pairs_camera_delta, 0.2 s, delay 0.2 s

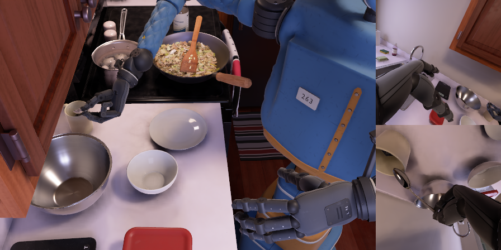R -290 -41 1044, -83 31 -46, 19 94 29, 0, tips 17 40 123, 24 53 124, 6 53 124, -14 43 56. L 126 110 600, -64 -8 76, 71 -43 55, 96, tips 17 13 122, 29 -106 124, 6 -107 125, -18 -107 121. Camera 909, 0 -70 -71

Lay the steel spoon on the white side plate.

R: position x=+7 y=-3 z=-7 rotation rx=+1.4 ry=-0.4 rz=-0.9 thumb thumb_x=+4 thumb_y=+22 thumb_z=-9 index index_x=-2 index_y=-17 index_z=-9 middle middle_x=+0 middle_y=-7 middle_z=-3 ring ring_x=+0 ring_y=+0 ring_z=+0 | L: position x=+0 y=+0 z=+0 rotation rx=+0.0 ry=-0.1 rz=+0.1
